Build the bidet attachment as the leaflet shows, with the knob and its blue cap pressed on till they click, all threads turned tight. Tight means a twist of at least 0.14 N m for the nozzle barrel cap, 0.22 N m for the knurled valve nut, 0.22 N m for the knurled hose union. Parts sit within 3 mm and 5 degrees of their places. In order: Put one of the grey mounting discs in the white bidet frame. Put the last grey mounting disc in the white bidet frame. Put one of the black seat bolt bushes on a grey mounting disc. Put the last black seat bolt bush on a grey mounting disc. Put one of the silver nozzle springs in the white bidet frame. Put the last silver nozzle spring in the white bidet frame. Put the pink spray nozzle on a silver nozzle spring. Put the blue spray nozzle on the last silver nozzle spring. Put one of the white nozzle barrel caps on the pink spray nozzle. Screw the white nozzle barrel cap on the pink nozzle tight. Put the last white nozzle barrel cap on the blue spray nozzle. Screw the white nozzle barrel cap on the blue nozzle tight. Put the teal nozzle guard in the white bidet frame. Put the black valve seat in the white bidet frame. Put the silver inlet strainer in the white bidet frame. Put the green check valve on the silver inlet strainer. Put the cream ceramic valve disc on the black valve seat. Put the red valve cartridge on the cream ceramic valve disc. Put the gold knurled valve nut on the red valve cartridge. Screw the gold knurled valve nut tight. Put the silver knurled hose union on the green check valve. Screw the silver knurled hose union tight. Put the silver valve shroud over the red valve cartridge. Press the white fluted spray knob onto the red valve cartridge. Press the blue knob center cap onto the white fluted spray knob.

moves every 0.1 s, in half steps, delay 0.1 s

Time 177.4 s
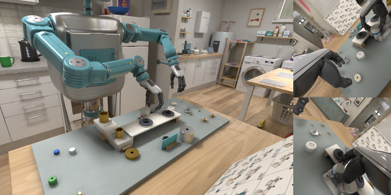C523 R514588429502600499574498433030t514523624i524568625m507569625e441539395 L549579477501600499449502586052t515487624i524420625m506420626e527511568

R499500501499590501500e545480581
R499500501497568503500t503510498m499494498e534472561
R499500501499538501500
hold
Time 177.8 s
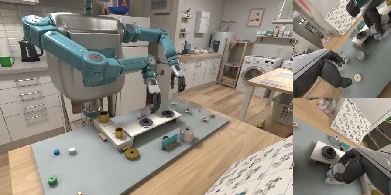C523 R514588429502600498523497403030t514523624i523568625m507569625e450537412 L549579477501600498449502586052t515487624i524420625m506420626e527511568

R497498500500502503500
Rt503508499m500495499
R499500501t501505499i500498499m500497499
Rt500502500i500499500m500499500
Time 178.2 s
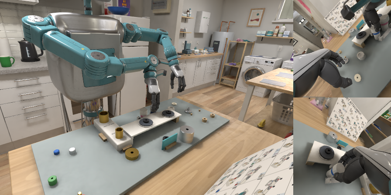C523 R514588429500600497512497401030t516523624i523568625m506568625e451536413 L549579477501600498449502586052t515487624i524420625m506420626e527511568

Rt499500500i500501500m500501500
R500500500500498500500t499499500m500501500
R500500500500492500500t499498500i500502500m500502500
R500500500500474500500t500497500i500502500m500502500
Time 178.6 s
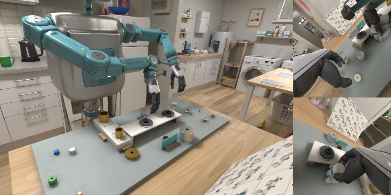C523 R514588429500600497514497401033t515522624i524570625m506570625e451536413 L549579477501600498449502586052t515487624i524420625m506420626e527511568

R500500500500452500500t500497500i500503500m500503500e485492450
R500500500500426500500t500498500i500503500m500503500
R500500500501408501500
R500500500501402501500i500502500e450500414
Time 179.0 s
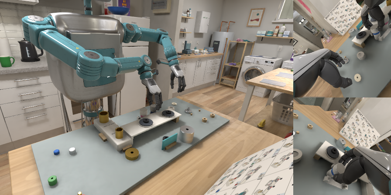C523 R514588429502600497554497416039t515519624i524573625m506574625e448535403 L549579477501600498449502586052t515487624i524420625m506420626e527511568

R500500500503400500500m500501500
R500500500503398500500
R500500500501398501500e457468436
R500500500501400501500
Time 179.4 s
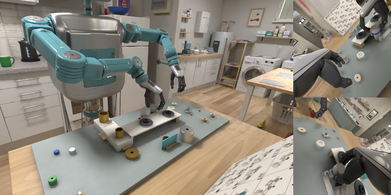C523 R514588430502600499597498476041t515519624i524575625m506575625e437533386 L549579477501600498449502586052t515487624i524420625m506420626e527511568

R500500500503404500500
R500498500503414500500e495456480
R501498499503426500500
R503498497501432499500
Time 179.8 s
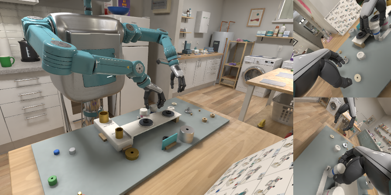C523 R513588430501600500590499543041t515519624i524575625m506575625e433524379 L549579477501600498449502586052t515487624i524420625m506420626e527511568

R503500497501434499500
R503500500500432500500
R501500501501428501500
R500500500501416501500
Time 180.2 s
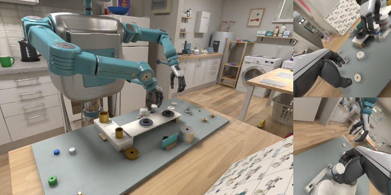C523 R514588429501600501558498581041t515519624i524575625m506575625e436525381 L549579477501600499449502586052t515487624i524420625m506420626e527511568

R500500500500408500500
R500500503501422499500
R500500503500444500500
R497500500497470500500
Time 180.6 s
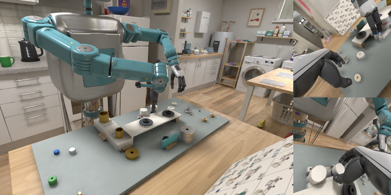C523 R514587430500600504508497600041t515519624i524575625m506575625e447528396 L549579477501600499449502586052t515487624i524420625m506420626e527511568

hold
hold
R501500499500500500500
hold
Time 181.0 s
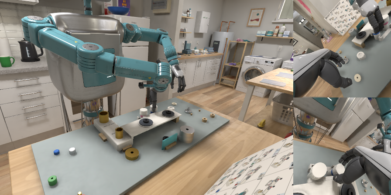C523 R513587430499600503495497600041t515518624i524575625m506575625e450527402 L549579477501600498449502586052t515487624i524420625m506420626e527511568

hold
Rt500503500i500498500m500497500
Rt500505500i500495500m500495500
Rt500505500m500495500
Rt500499500i500495500m500495500
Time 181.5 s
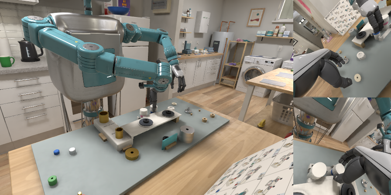C523 R513587430499600503495497600037t515520624i524573625m506572625e450527402 L549579477501600498449502586052t515487624i524420625m506420626e527511568

Rt500499500i500495500m500495500
Ri500495500m500495500
Ri500495500m500500499
Ri500495500
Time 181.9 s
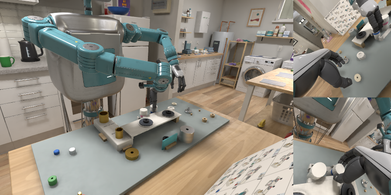C523 R514587430499600503495497600032t515519625i524566625m506567626e450527402 L549579477501600498449502586052t515487624i524420625m506420626e527511568

Rt500505499i500499499m500497499
Rt500509499i499498499m500494499
R501502499500502500500t500507499m500495499
R500502500500514500500t500507499i499497499
R500500500500530500500t500508499
R501500499500550500500t501509499i500496499m500495499
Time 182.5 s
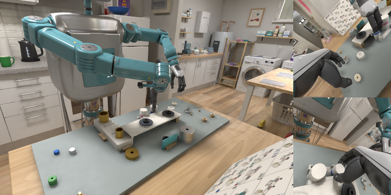C523 R514587430500600503502497600030t515521624i524566625m506567625e449528400 L549579477501600498449502586052t515487624i524420625m506420626e527511568

R501502499500568500500e447504426
R500502497500578500500t501510498m500494498
R500502497500580500500i499495499
R499502499500580500500t501510498
